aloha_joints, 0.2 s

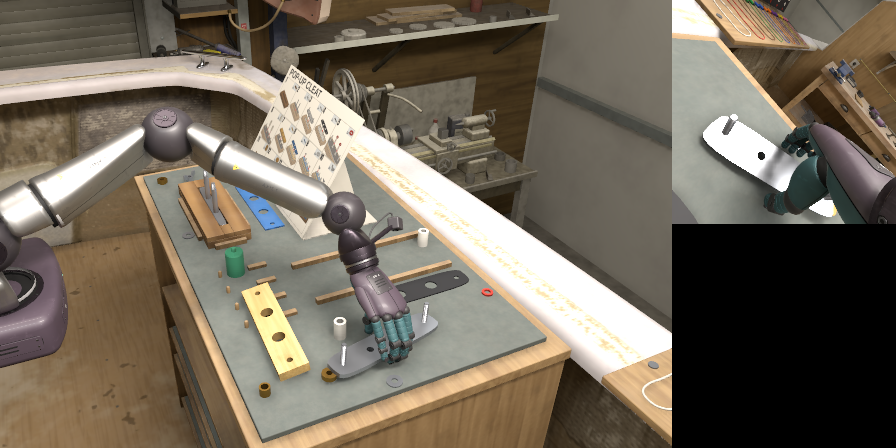R joints -14 75 -65 66 36 46 45, 658 -267 31, -5 -3 -100, 24 -97 1, 70, tips 15 4 125, 21 90 126, 4 89 125, -13 90 122, -28 91 108. Torso joints 706. Base. Camera 223 -1011 792, 35 78 -52, 91 -41 0
[-0.251, 1.306, -1.135, 1.159, 0.627, 0.800, 0.787, 0.73, 0.015, 0.004, 0.125, 0.021, 0.090, 0.126, 0.004, 0.089, 0.125, -0.013, 0.090, 0.122, -0.028, 0.091, 0.108, 0.706, 0.000, 0.000, 0.000]

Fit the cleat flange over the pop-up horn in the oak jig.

[-0.251, 1.311, -1.133, 1.159, 0.629, 0.795, 0.789, 0.73, 0.015, 0.004, 0.125, 0.021, 0.090, 0.126, 0.004, 0.089, 0.125, -0.013, 0.090, 0.122, -0.027, 0.092, 0.109, 0.706, 0.000, 0.000, 0.000]
